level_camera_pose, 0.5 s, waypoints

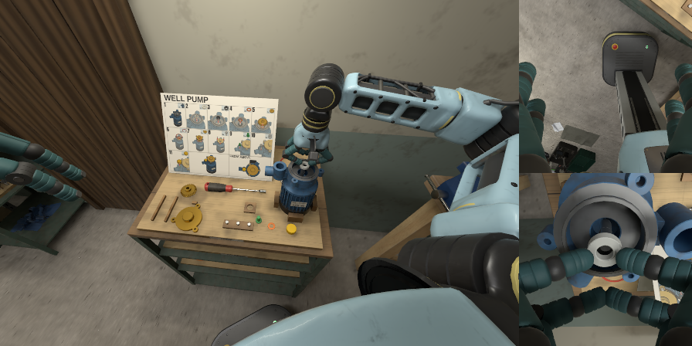R 128 381 379, 2 99 10, -99 0 13, 15, tips 19 -16 108, 19 15 109, -19 6 108, -19 -6 108. L -305 190 124, 0 100 0, 91 0 41, 112, tips 19 66 131, 19 -66 131, -19 -66 131, -19 66 131. Base. Head -24 49. Camera 1396, 0 75 66, 100 0 0
R532595345502599510401500513015t500500500i500500500m500500500r500500500 L424548281500600500591500541112t500500500i500500500m500500500r500500500 B500500500 E500500

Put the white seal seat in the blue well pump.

R532599345502600510401500513000t500504498i500494496m500495497r500505497
